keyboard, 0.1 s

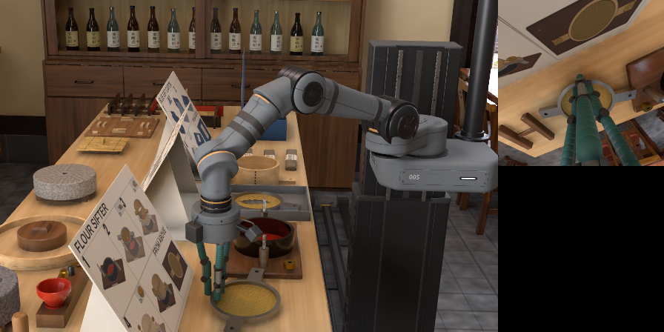R -56 743 1340, 0 100 6, -28 -6 96, 17. Base. Camera 772, 1 32 95, 100 -2 0

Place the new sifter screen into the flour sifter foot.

> r10 x17
